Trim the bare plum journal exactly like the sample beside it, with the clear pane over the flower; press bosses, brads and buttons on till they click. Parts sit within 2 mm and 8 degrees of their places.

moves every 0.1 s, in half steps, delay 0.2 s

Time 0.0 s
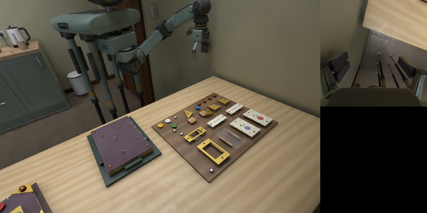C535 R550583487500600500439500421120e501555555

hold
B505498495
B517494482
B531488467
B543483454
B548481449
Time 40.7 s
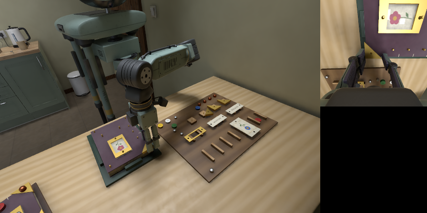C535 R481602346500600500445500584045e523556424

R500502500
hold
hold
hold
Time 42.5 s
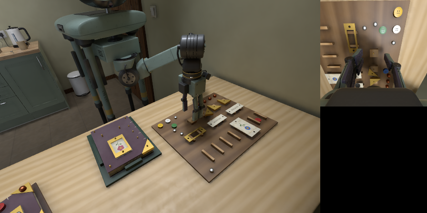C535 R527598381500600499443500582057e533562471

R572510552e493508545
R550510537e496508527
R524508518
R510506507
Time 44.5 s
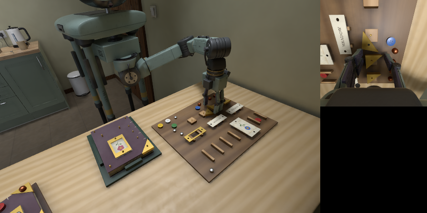C535 R547607396501600500443500582058e532566483

hold
hold
hold
hold
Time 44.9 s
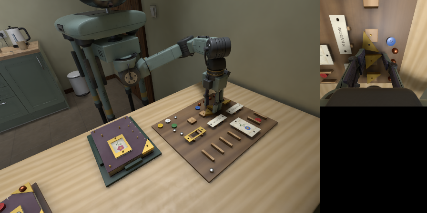C535 R547607396501600500443500582045e532566483

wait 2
R500490500
R500480500
R500466500
R500458500e494476494
R500458500e493474493
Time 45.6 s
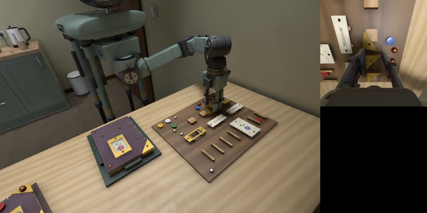C535 R547604396500600500443500582045e532565482

R500462500e494478494
R500476500
R497486497
R486496489
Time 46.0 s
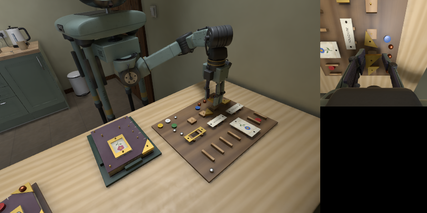C535 R547596396501600500443500582045e530560481

R468500475
R437500453e502488466
R408500434e502480449
R394500423e501476432
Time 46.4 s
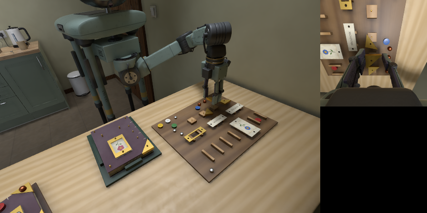C535 R542595393501600500443500582045e531559477

R388500418499502501500e498476421
R381500414e494476411
R382500415e488478403
R382500415e482480397
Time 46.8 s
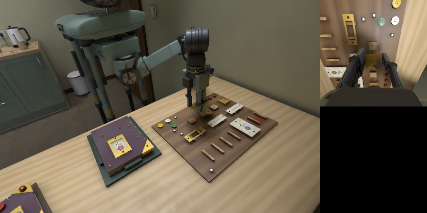C535 R519595376501600500444500583045e530553461

R384500416499502501500e483504384
R382500415e477510379
R385500415e462500383
R386500416e448488389
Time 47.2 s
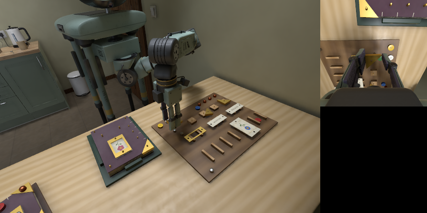C535 R494595358500600500445500583045e526552436

R385500418e441494391
R389500419499502499500e438516388
R392500422
R409502433
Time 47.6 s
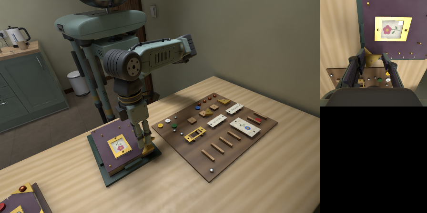C535 R469595340500600500445500583045e514552411

R425500445499500501500
R452500463
R475500479e478498482
R491502492e493496496
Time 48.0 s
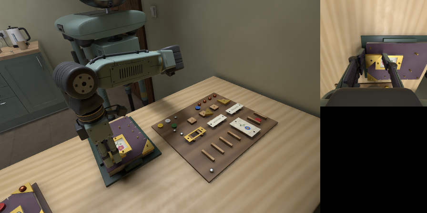C535 R449595326500600501445500584045e501554397

R500506497e501500501
R501514499
R503516500
R501514501
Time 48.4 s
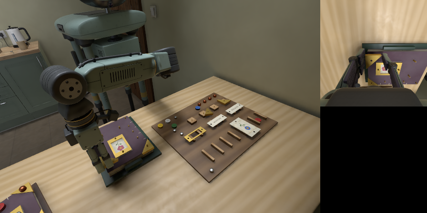C535 R448596325500600500445500584045e500554396

R500512500
hold
hold
hold
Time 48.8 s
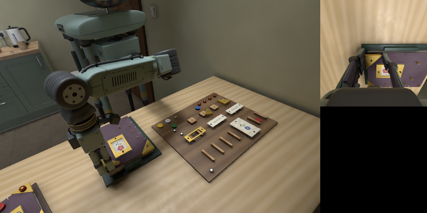C535 R448599325500600500445500584045e501556396

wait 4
R500502500500502500500
R500506500
R500508500500504500500
R501508499
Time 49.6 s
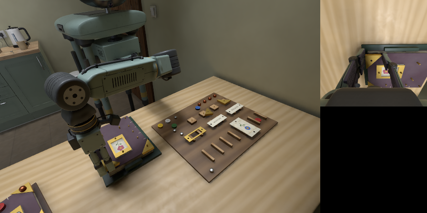C535 R448600325500600500446500584045e501556396

R499508499
R499508499
R500508500
R500506500
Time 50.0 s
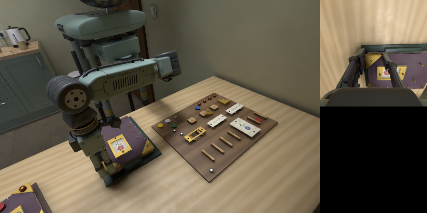C535 R448602325500600500447500585045e501557395

hold
hold
hold
R500502500
R500504500500500500510
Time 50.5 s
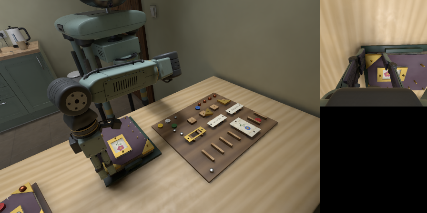C535 R448602325500600500447500585045e501558395

hold
hold
hold
hold
hold
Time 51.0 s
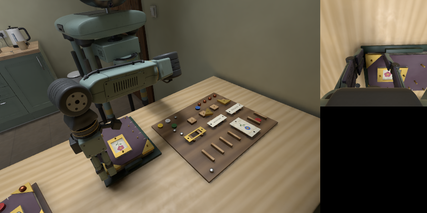C535 R448603325500600500447500585055e502558395

hold
R501494501
R504488504500500500503
R522480515499502501500e516486521
R543476530497502503500e536486540
R576476551497504506500e565494568
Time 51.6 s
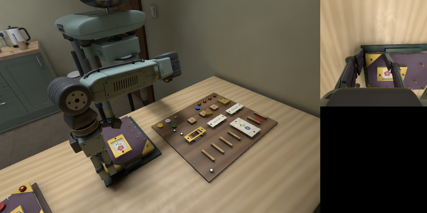C535 R449601325500600500447500585056e503556397

R601484568499506507500e581506589
R615492579499504507500e587518606
R619498584497504509500e582526614
R621500582497506509500e571530617
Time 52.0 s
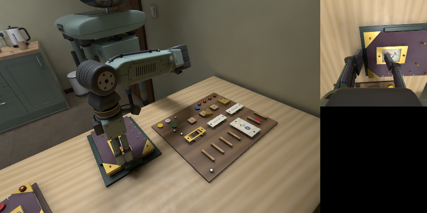C535 R470597340495600498450500587058e519557415

R622500584499506507500e559534617
R622500584499506507500e548536615
R625502586497506509500e534520621
R622504584497506509500e520508621
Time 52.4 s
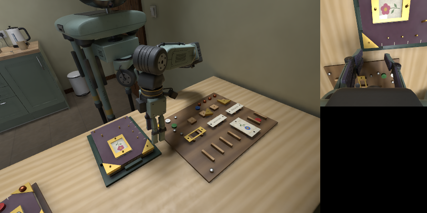C535 R492596355490599495454500589058e532564441

R621504582497506506500e511510610
R624508585497506506500e501504606
R621512582497506506500e498512592
R614516578497504506500e492502581
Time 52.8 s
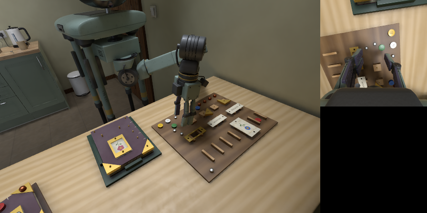C535 R521597375483598492458500591058e535566465

R601516568497504506500e490498562
R575514552499504504500e492504543
R552514536499502501500e498512523
R529512519500500500500e500510511
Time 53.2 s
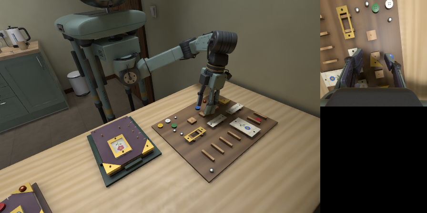C535 R541600389479597491461500592058e533568479

R512506508
R503502500
hold
hold
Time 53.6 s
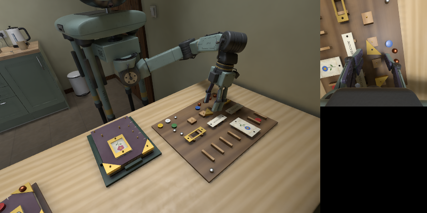C535 R546602393478597490461500592058e533569481

hold
hold
R497508500
R494516500500500503500
R494522500
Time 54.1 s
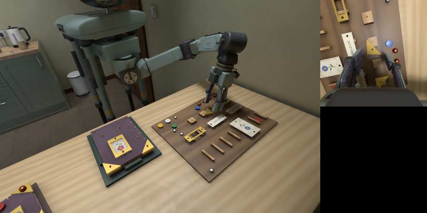C535 R546603392478597491461500592058e533569481

R496524499
R496520499
R496512499
R497506500
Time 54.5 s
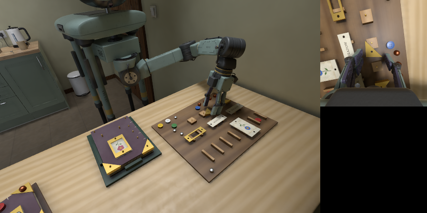C535 R545607392477597491461500592058e534572481

R500502500
hold
R500500500500500500484
hold
hold
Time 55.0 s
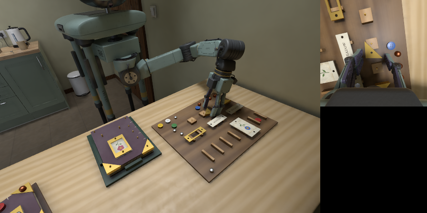C535 R545608392477597491461500592058e534573481

hold
hold
hold
R500500500500500500496
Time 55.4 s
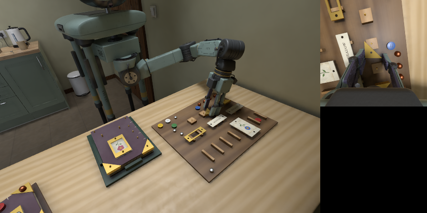C535 R545608392477597490461500592045e534573482

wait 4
R501490501
R504480501e497484497
R504466501e497476492
R503458500e496476493
R501456501e496476493
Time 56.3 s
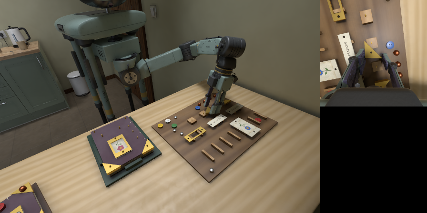C535 R545604392477597491461500592045e534570481

R500460500
R500474500
R497486500
R482496499501490501500
